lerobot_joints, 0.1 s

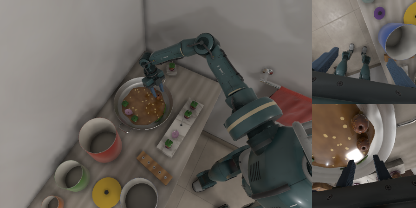R joints 31 99 -73 71 -50 75 -147, 209 -615 77, -12 39 -91, -96 -28 1, 41. L joints 98 9 -82 76 96 -101 69, 480 -12 302, 0 0 -100, 0 -100 0, 110. Torso joints 480. Base. Camera 474 -89 1083, -20 -41 -89, -91 42 1
{"right_j1.pos": 30.8, "right_j2.pos": 99.0, "right_j3.pos": -72.9, "right_j4.pos": 70.7, "right_j5.pos": -50.0, "right_j6.pos": 74.5, "right_j7.pos": -147.4, "right_grip.pos": 38, "left_j1.pos": 98.1, "left_j2.pos": 8.6, "left_j3.pos": -81.8, "left_j4.pos": 76.4, "left_j5.pos": 95.7, "left_j6.pos": -101.0, "left_j7.pos": 69.0, "left_grip.pos": 100, "t1.pos": 480.0, "forward.pos": 0.0, "left.pos": 0.0, "turn_left.pos": 0.0}

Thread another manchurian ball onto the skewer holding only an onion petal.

{"right_j1.pos": 30.7, "right_j2.pos": 98.8, "right_j3.pos": -72.8, "right_j4.pos": 70.2, "right_j5.pos": -50.2, "right_j6.pos": 74.6, "right_j7.pos": -147.6, "right_grip.pos": 38, "left_j1.pos": 98.1, "left_j2.pos": 8.6, "left_j3.pos": -81.8, "left_j4.pos": 76.3, "left_j5.pos": 95.7, "left_j6.pos": -101.0, "left_j7.pos": 69.0, "left_grip.pos": 100, "t1.pos": 480.0, "forward.pos": 0.0, "left.pos": 0.3, "turn_left.pos": 0.0}
